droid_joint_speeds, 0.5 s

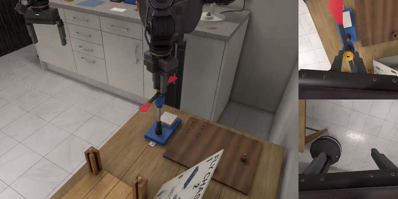R joints -8 131 6 106 -73 37 117, 415 -429 1125, 0 0 -100, 0 -100 0, 110. L joints 116 7 -117 81 -71 30 123, 526 19 1036, 0 0 -100, 62 78 0, 24. Torso joints 756. Base. Camera 1183 109 1480, -79 -15 -60, -18 98 -1

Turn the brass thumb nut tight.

[0.00, 0.00, 0.00, 0.00, 0.00, 0.00, 0.00, 0.00, 0.26, -0.13, -0.38, 0.11, 0.45, 0.26, -1.86, 1.00, -0.001, 0.000, 0.000, 0.000]
